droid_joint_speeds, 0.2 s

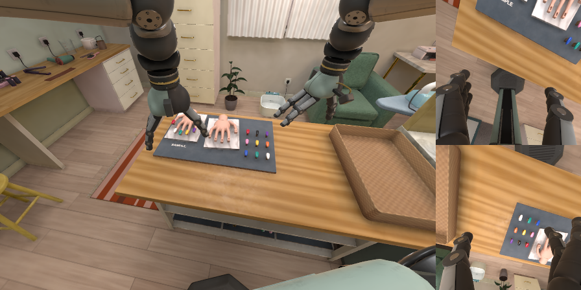R joints -21 144 19 102 -63 44 43, 502 -384 1097, 0 0 -100, 0 100 0, 126, tips 0 -74 145, 23 102 129, 0 72 147, -23 102 129. L joints 137 11 -113 98 -71 43 -96, 485 26 1109, 0 0 -100, 0 -100 0, 126, tips 0 76 145, 23 -74 147, 0 -74 147, -23 -74 147. Torso joints 686. Camera 134 -16 1414, 69 -14 -71, -19 -98 0

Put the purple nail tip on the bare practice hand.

[0.27, -0.41, -0.01, 0.17, 0.05, -0.22, -0.08, 0.11, 0.000, 0.035, 0.001, 0.000, 0.000, 0.000, 0.000, -0.036, 0.001, 0.000, 0.000, 0.000, -0.01, 0.00, -0.01, 0.10, 0.09, -0.30, 0.02, 0.00, 0.000, 0.000, 0.000, 0.000, 0.000, 0.000, 0.000, 0.000, 0.000, 0.000, 0.000, 0.000, -0.002]
